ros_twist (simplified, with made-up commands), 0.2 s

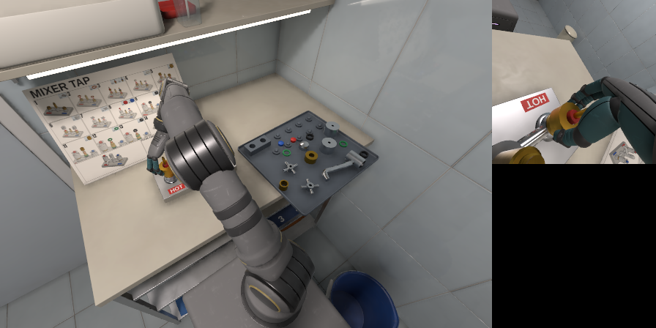R 483 75 82, 0 0 -100, -34 94 0, 37, tips 13 13 105, 20 62 105, 5 62 105. Base. Head -34 50. Camera 3 115 591, 53 -36 -76, -56 -83 0

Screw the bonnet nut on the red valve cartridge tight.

twist: {linear: {x: 0.001, y: 0.000, z: -0.002}, angular: {x: 0.00, y: 0.00, z: -0.09}}
gripper: {position: 0.022}
thumb: {thumb_x: 0.000, thumb_y: 0.000, thumb_z: 0.000}
index: {index_x: 0.000, index_y: 0.000, index_z: 0.000}
middle: {middle_x: 0.000, middle_y: 0.000, middle_z: 0.000}
cmd_vel: {linear: {x: 0.000, y: 0.000}, angular: {z: 0.00}}
head: {pan: 0.00, tilt: 0.00}
